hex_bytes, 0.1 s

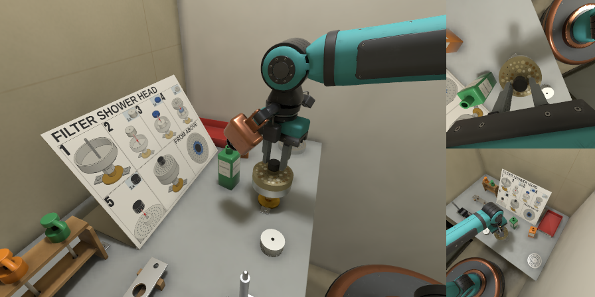R 121 321 423, 0 100 0, 76 0 -65, 35. Camera 458, -1 56 83, 100 1 0

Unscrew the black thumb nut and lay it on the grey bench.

80A8028097F27E6AA9AEF
